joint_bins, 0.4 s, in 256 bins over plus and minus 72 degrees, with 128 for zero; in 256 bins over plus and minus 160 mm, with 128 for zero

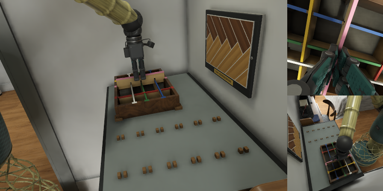R joints 128 -5 50 83 -39 -62 56, 723 224 100, -1 0 -100, 7 -100 0, 4. Torso joints 481. Camera 730 -582 410, 0 89 -45, 99 -6 -13

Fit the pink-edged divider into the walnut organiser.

127 128 127 128 128 129 128 0 128
